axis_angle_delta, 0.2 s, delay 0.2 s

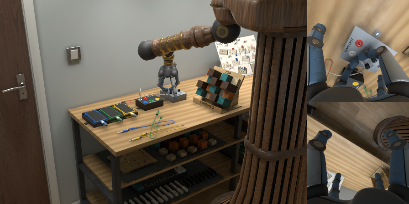R 412 -497 282, 0 0 -100, 0 100 0, 195, tips 0 -110 179, 109 0 179, 0 109 179, -109 0 179. L 736 229 49, 0 0 -100, -4 -100 0, 4, tips 0 15 163, 123 0 174, 1 -9 163, -128 0 172. Base. Camera -1331 1165 938, 85 -34 -39, -38 -93 -1

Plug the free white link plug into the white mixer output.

right position: -0.1 0.0 0.0; rotation: -0.99 0.17 -0.02 0.1; thumb: 0.0 0.0 0.0; index: 0.0 0.0 0.0; middle: 0.0 0.0 0.0; ring: 0.0 0.0 0.0
left position: -0.4 -0.2 -0.3; gripper: 1.9; thumb: 0.0 0.7 0.0; index: 0.9 0.0 -0.5; middle: -0.1 -0.9 0.0; ring: -0.8 0.0 -0.5
base: 0.0 0.0 0.0
